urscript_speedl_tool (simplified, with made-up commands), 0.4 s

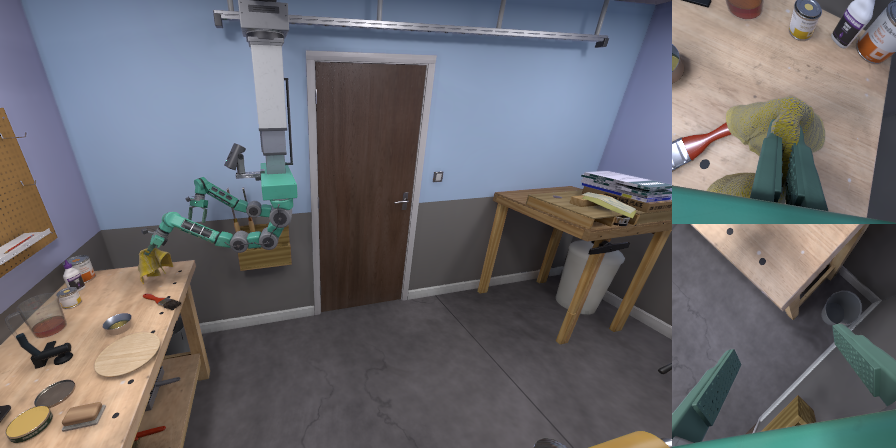R -935 749 1812, -14 92 -38, -95 -1 33, 104. L -1040 787 1399, -60 74 -29, -43 0 90, 6. Base. Camera 1989, 0 40 92, 100 0 0

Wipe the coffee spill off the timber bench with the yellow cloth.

right: speedl(in_tool([0.000, 0.000, 0.000, 0.00, 0.00, 0.00]), a=5)
right: rq_move(0)
left: speedl(in_tool([0.079, -0.198, -0.115, 0.13, 0.00, -0.15]), a=5)
left: rq_move(242)
set_base([0.000, 0.000, 0.000])
